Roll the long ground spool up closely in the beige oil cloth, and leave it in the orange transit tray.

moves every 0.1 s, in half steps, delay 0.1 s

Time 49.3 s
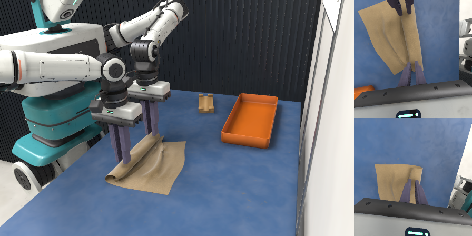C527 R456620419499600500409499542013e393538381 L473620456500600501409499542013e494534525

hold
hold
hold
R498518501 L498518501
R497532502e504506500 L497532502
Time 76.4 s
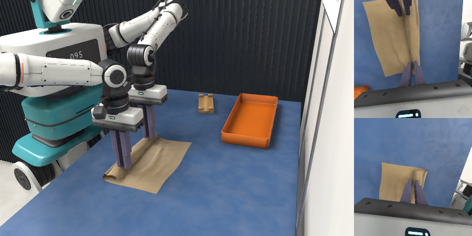C527 R456624419499600500407499537011e394538381 L469623457500600500407500537010e493534524

R497498499e497490502 L461508516
R492490502 L485518507
R469488514 L497514502
R450492521
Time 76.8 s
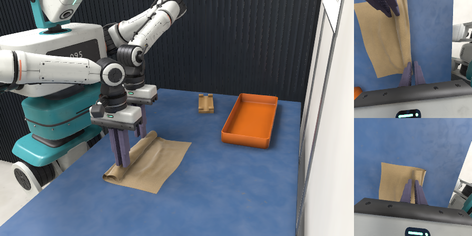C527 R454623420499600499407500537011e393537381 L462624459501600500407501536010e492532523

R462508514
R490520503 L508508498
R531516489 L537508487
R563506476 L566508474
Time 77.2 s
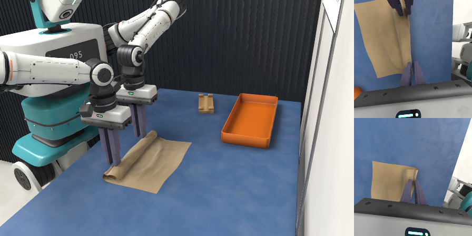C527 R449624422500600499407501537010e390536379 L463624459501600500407501537010e492532523

R573508470 L578512470e510522497
R568508473 L569510475e507518496
R539508484500500500497 L539500488e502506499
R513508495500500500503 L510494501
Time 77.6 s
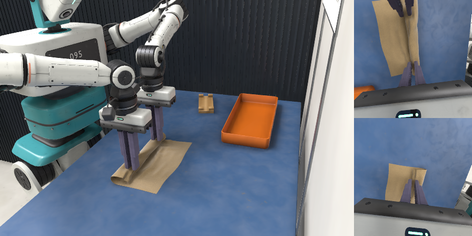C527 R463624416499600500407500537011e398539382 L478624453500600500407500537010e494535523

L473492514
R502506499500500500504 L449494519
R498498501 L462506514
R492490502 L485518507
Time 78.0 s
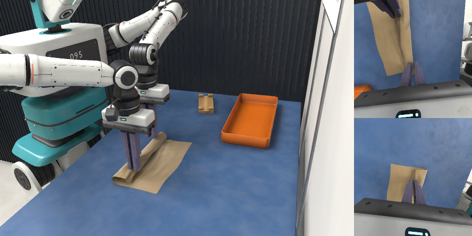C527 R463624416499600500407499537014e399539383 L471622456501600500407501537010e493534524

R469486511499500498500 L497516502
R449492519e468482489
R462510514e479492492
R490522503e499504498 L506510499
